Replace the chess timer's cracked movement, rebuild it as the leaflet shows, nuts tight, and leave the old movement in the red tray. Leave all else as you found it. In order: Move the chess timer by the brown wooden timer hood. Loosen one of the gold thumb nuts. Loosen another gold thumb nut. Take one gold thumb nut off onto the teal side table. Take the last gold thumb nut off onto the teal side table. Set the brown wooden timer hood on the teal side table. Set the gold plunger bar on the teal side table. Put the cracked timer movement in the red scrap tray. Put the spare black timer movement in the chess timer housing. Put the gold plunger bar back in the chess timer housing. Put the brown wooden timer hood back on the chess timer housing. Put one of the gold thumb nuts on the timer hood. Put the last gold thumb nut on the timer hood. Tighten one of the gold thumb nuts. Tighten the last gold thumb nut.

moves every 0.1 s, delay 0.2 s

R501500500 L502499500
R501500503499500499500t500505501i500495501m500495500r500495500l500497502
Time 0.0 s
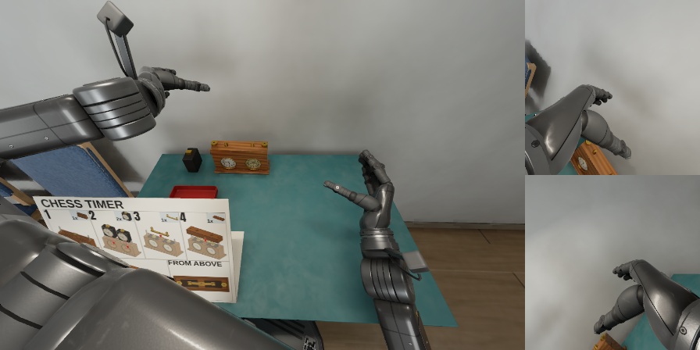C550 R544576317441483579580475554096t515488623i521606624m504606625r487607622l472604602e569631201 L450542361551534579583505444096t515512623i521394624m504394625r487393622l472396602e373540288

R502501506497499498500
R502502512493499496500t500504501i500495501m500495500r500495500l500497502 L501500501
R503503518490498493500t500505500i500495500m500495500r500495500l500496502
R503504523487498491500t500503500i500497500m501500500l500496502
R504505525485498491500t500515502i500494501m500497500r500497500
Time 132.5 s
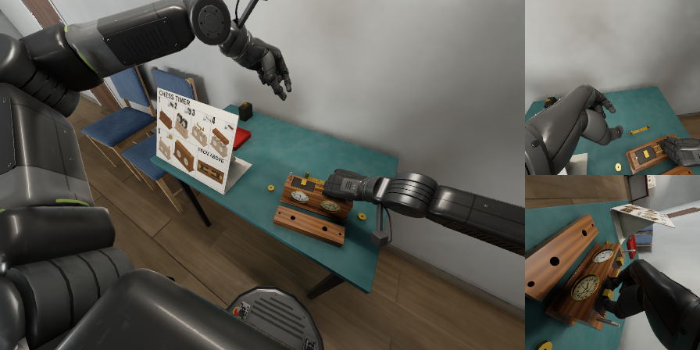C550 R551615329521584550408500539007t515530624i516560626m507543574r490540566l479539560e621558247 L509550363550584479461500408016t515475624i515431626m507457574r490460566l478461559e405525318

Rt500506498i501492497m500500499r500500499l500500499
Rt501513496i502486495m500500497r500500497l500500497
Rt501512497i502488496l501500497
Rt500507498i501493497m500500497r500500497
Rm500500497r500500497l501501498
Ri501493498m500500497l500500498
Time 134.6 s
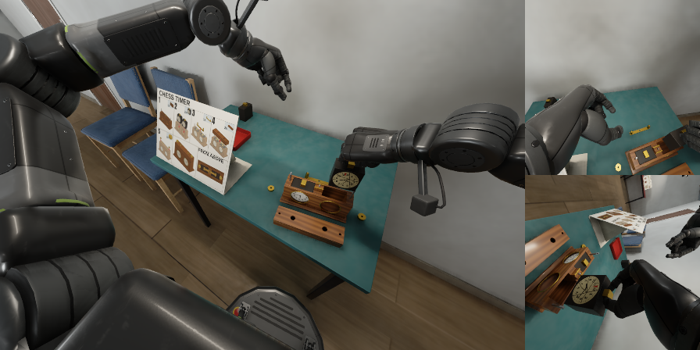C550 R552580330521584550408500538005t515532624i517557625m507545563r490543556l478542551e621539245 L510551364550584479461500408016t515475624i515431626m507457574r490460566l478461559e405525318

R549493519500497500500
R551501520500496500500
R551506519500495500500
R544519516
R534533513501498500500
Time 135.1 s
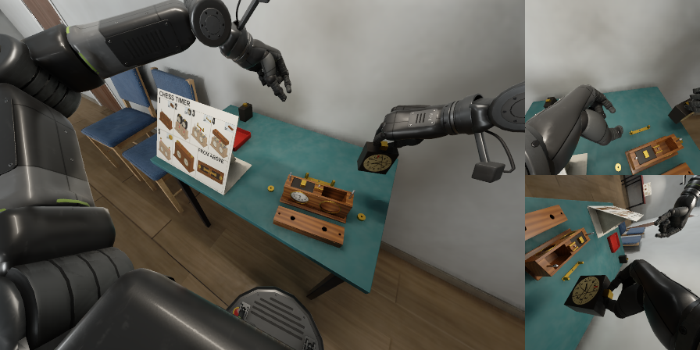C550 R573575339518584551406500533005t515532624i517557625m507545563r490543556l478542551e623541240 L510551364550584479461500408016t515475624i515431626m507457574r490460566l478461559e405525318

R523543508e501521502
R514543504501499499500e501518500
R507534502500499499500e499514503
R503521501t503516495
R501510500
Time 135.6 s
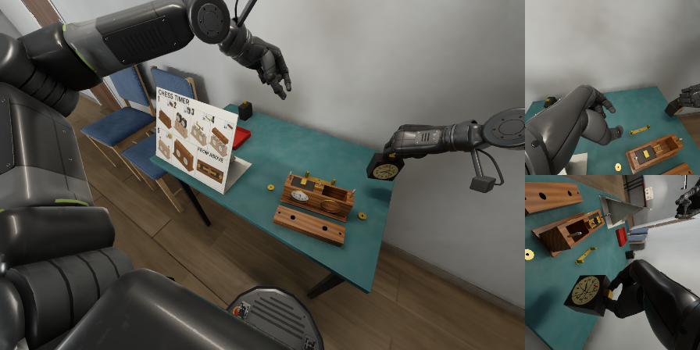C550 R590594345516584552404500529005t515532624i517557625m507545563r490543556l478542551e624551240 L509550363550584479461500408016t515475624i515431626m507457574r490460566l478461559e404525317

hold
hold
hold
hold
hold
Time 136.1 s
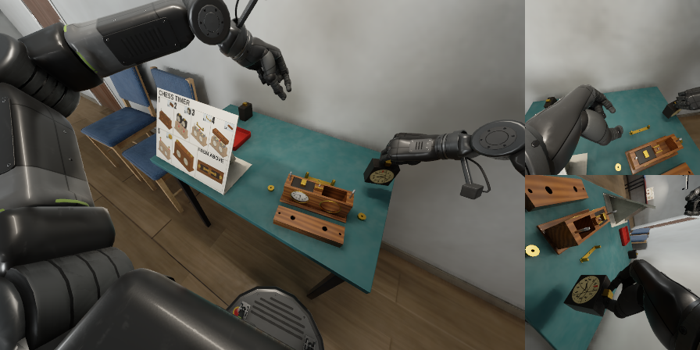C550 R591598345516584552404500529005t516532624i517557625m507545563r490543556l478542551e624554241 L509550363550584479461500408016t515475624i515431626m507457574r490460566l478461559e405525317

R499498498
hold
hold
hold
B501502501
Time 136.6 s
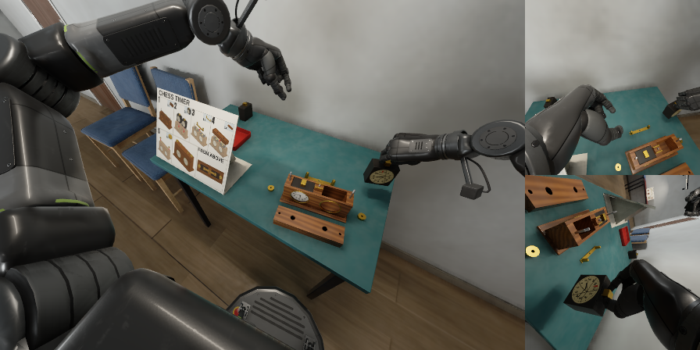C550 R590598345516584552404500529005t516532624i517557625m507545563r490543556l478542551e624554241 L509550363550584479461500408016t515475624i515431626m507457574r490460566l478461559e405525317

B506507506
B512515513
B518524519
B523532525
B528538531
